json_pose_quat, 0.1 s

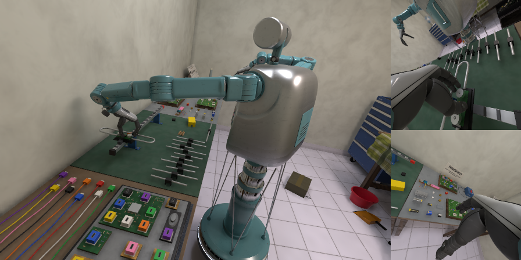R 414 -401 1085, 0 0 -100, 100 0 0, 96, tips 15 -12 123, 21 106 124, 4 106 125. L 465 480 902, 0 0 -100, 31 95 0, 35, tips 15 -20 124, 24 -71 125, 6 -70 125. Base. Camera -285 946 1376, 55 -71 -44, -74 -66 14
{"right": {"position": [0.414, -0.401, 1.085], "rotation": [0.001, -0.707, -0.707, 0.001], "gripper": 0.096, "thumb": [0.015, -0.012, 0.123], "index": [0.021, 0.106, 0.124], "middle": [0.004, 0.106, 0.125]}, "left": {"position": [0.465, 0.480, 0.902], "rotation": [0.002, 0.158, 0.987, 0.000], "gripper": 0.035, "thumb": [0.015, -0.020, 0.124], "index": [0.024, -0.071, 0.125], "middle": [0.006, -0.070, 0.125]}, "base": [0.000, 0.000, 0.000]}

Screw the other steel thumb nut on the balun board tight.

{"right": {"rotation": [0.000, -0.707, -0.707, 0.000]}, "left": {"position": [0.461, 0.480, 0.902], "rotation": [0.002, 0.105, 0.994, 0.000], "gripper": 0.033, "thumb": [0.015, -0.022, 0.124]}}
